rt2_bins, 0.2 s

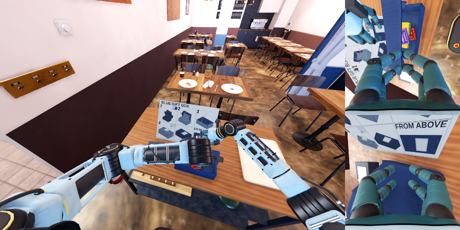R 584 -101 175, 28 41 -87, 10 -91 -40, 27, tips 19 -22 131, 19 21 131, -19 21 131, -19 -21 131. L 425 -40 253, 46 -4 -89, -88 9 -46, 3, tips 18 10 131, 19 -9 131, -19 -10 131, -19 10 131. Base. Camera 138 14 741, 74 13 -66, 18 -98 0

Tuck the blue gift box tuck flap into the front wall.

0 128 128 128 128 128 128 193 128 128 128 128 128 128 128 128 128 128 128 128 128 128 128 128 128 128 248 128 128 128 128 128 128 128 128 128 128 128 128 128 128 128
